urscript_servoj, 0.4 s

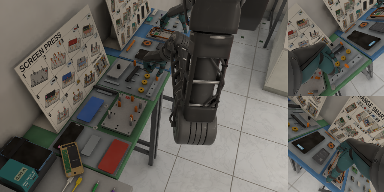R joints -67 -6 23 137 40 -39 -33, 158 -340 91, 0 0 -100, 100 0 0, 96, tips 15 -12 123, 21 106 124, 4 106 125, -13 107 122. L joints -3 27 -77 121 -29 -74 61, 198 -28 71, 0 0 -100, -94 35 0, 12, tips 15 -28 124, 15 -66 125, 6 -43 74, -10 -40 66. Torso joints 565. Base. Camera 83 781 801, 13 -67 -73, -98 -21 2
servoj([-1.1613, -0.1061, 0.4054, 2.3831, 0.6984, -0.6841, -0.5800]) # right
rq_move(0) # right
set_thumb([0.015, -0.012, 0.123]) # right
set_index([0.021, 0.106, 0.124]) # right
set_middle([0.004, 0.106, 0.125]) # right
set_ring([-0.013, 0.107, 0.122]) # right
servoj([-0.0505, 0.4690, -1.3373, 2.1074, -0.5018, -1.2993, 1.0696]) # left
rq_move(224) # left
set_thumb([0.015, -0.028, 0.124]) # left
set_index([0.015, -0.066, 0.125]) # left
set_middle([0.006, -0.043, 0.074]) # left
set_ring([-0.010, -0.040, 0.066]) # left
set_torso([0.565])
set_base([0.000, 0.000, 0.0000])

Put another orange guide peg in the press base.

servoj([-1.1618, -0.1046, 0.4059, 2.3820, 0.7012, -0.6833, -0.5806]) # right
servoj([-0.0483, 0.4176, -1.3765, 2.0654, -0.5330, -1.3197, 1.0911]) # left
rq_move(223) # left
set_ring([-0.010, -0.041, 0.065]) # left
set_base([0.000, 0.000, 0.0003])
